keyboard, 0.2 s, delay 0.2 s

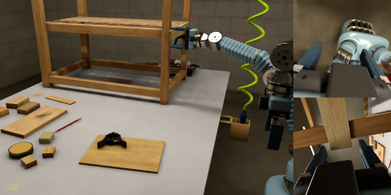R 139 233 1426, -86 0 50, 0 100 0, 79. L 345 372 664, 0 100 0, 32 0 95, 94. Camera 623, 0 37 93, 100 -1 0

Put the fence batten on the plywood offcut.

R> a4 w3
